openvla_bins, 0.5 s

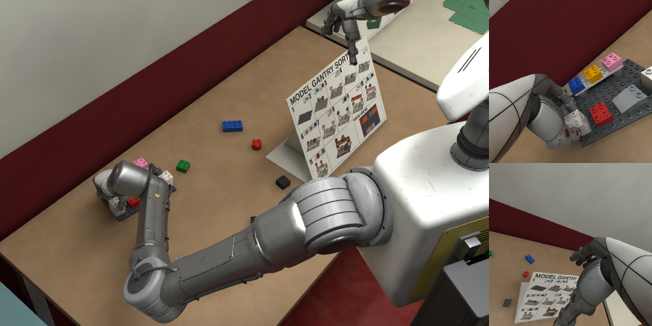R 223 -279 1369, -6 67 74, -37 -70 61, 104, tips 9 -10 133, 25 112 135, 7 113 135, -11 113 131. L -351 103 1578, -7 66 75, 68 58 -45, 25, tips 15 -29 134, 27 -69 135, 7 -71 135, -11 -46 60. Base. Camera 1306, 7 -67 -74

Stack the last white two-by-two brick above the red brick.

128 128 128 128 128 128 255 128 128 128 128 128 128 128 128 128 128 128 128 127 126 130 128 128 128 25 128 127 128 128 128 128 128 128 128 128 128 128 128 128 128
